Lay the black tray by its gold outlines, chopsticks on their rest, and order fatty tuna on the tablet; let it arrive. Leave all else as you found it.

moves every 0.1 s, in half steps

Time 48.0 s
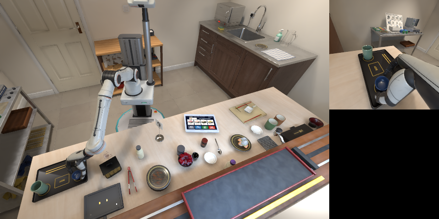C545 R363734341483588456407500536044t521521677i521611678m509562605r486558589l470556583e418630451

R500482502r500500503l501500502
R500462502r500500503
R507440503502494502500r500500503l500500501
R519426503505486503500
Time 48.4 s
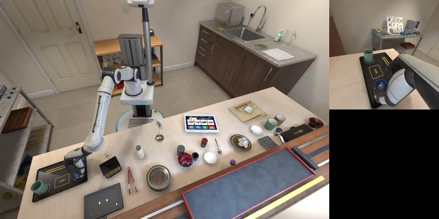C545 R364725341484589456406499533044t521521677i521611678m509562605r486558593l470555584e418626453

R539418504505478505500r500500502
R558418507505472505500
R575424510505468507500
R583432510503468508500
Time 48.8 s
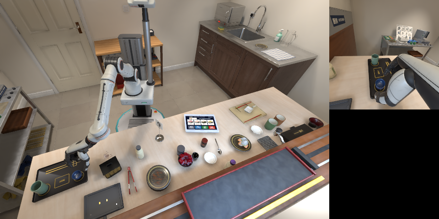C545 R375710342488589457401494515044t521521677i521611678m509562605r486557594l469555585e423613462

R589440509503466508500
R589444509505466507500
R595450510503464508500
R595456510503464508500
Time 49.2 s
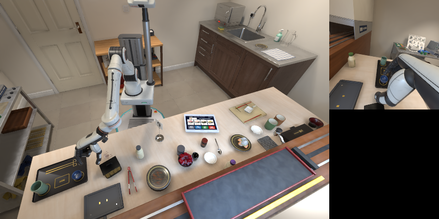C545 R398697344494590457402486486044t521521677i521611678m509562605r486557594l469555585e429603473

R599462512503464508500
R601468511501466508500
R602478513501468508500
R599486512501468506500
